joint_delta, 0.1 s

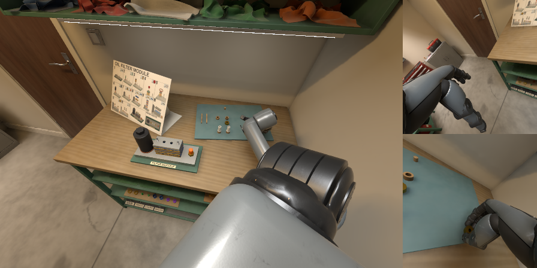R joints -24 16 37 111 -1 -76 52, 240 -656 26, 1 0 -100, 11 -99 0, 16, tips 17 29 123, 25 61 124, 6 63 124, -13 42 57. L joints 20 47 -6 128 39 -97 36, 542 272 254, 0 0 -100, -100 0 0, 96, tips 17 13 122, 29 -106 123, 6 -107 125, -18 -107 121. Torso joints 730. Base. Head -48 48. Camera 103 -59 623, 45 -50 -74, -74 -67 0

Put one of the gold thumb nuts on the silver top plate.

R500501501516502484497485t501512496i499493498m500493497r500500500 B500500500
